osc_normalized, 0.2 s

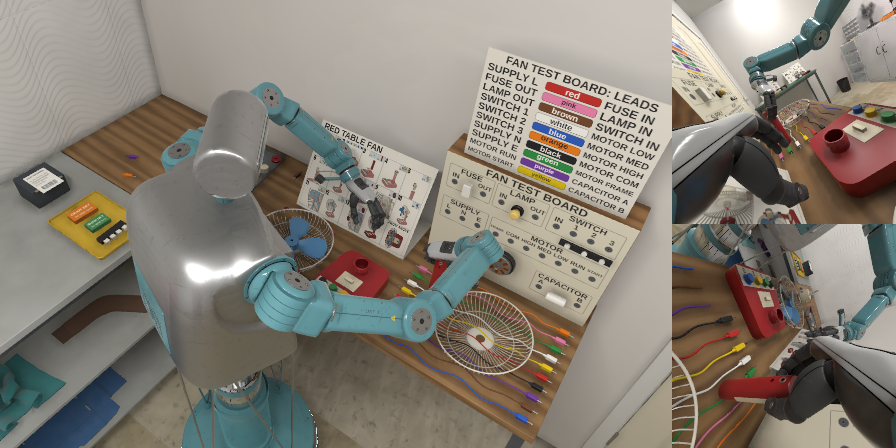R 587 -162 127, 37 21 -91, -49 87 1, 31, tips 16 23 124, 21 68 125, 4 68 125. L 506 84 119, -11 -37 -92, -27 90 -33, 60, tips 15 -9 124, 21 -84 125, 4 -84 125. Base. Camera -235 -810 1281, 41 57 -71, 83 -56 2

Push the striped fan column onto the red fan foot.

[0.000, 0.000, 0.000, 0.000, 0.000, 0.000, 0.68, 0.000, 0.008, 0.002, 0.002, -0.008, 0.002, -0.001, -0.007, 0.001, 0.000, 0.000, 0.000, 0.000, 0.000, 0.000, -0.25, 0.000, 0.000, 0.000, 0.000, 0.000, 0.000, 0.000, 0.000, 0.000, 0.000, 0.000, 0.000]
